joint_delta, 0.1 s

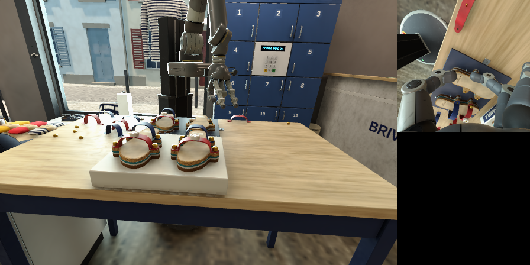R joints 23 21 -1 137 -6 24 -6, 389 -148 108, 1 -1 -100, 91 -41 1, 27, tips 0 -26 158, 30 125 157, 0 24 161, -30 125 157. Torso joints 852. Base. Camera 932 -823 284, -65 67 -36, 71 70 3

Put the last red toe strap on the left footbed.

R390520473484528500656501t500500500i500500500m500500500 B500500500
